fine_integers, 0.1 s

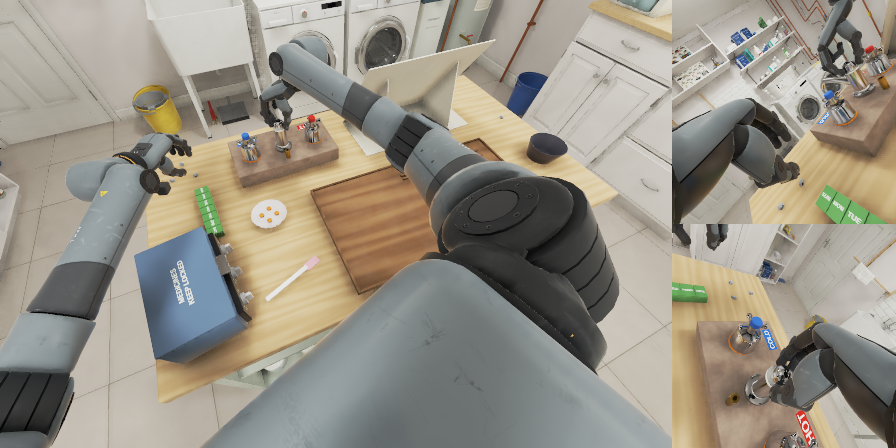R 729 -358 139, -1 1 -100, 91 41 0, 28, tips 17 25 124, 25 69 125, 6 69 124, -13 40 66. L 744 -80 148, 33 -33 -89, -62 63 -47, 32, tips 17 -23 124, 26 -71 125, 6 -71 124, -15 -71 121. Base. Head -40 57. Camera 104 -46 634, 42 -36 -83, -65 -76 0
72863,-35838,13867,-16955,-26292,-121,2780,1672,2456,12362,2549,6867,12486,560,6905,12432,-1307,3977,6623,74434,-7961,14758,-10900,26686,-6562,3156,1712,-2271,12381,2569,-7079,12473,560,-7074,12438,-1474,-7107,12112,0,0,0,-7031,9871

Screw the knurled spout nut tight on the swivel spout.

72873,-35741,14073,-15370,-27340,-230,875,1673,2635,12364,2462,6405,12482,560,6217,12426,-1311,3978,6641,74452,-7912,14796,-10897,26686,-6565,3170,1718,-2240,12386,2551,-7088,12470,560,-7007,12462,-1509,-7097,12117,0,0,-3,-7028,9867
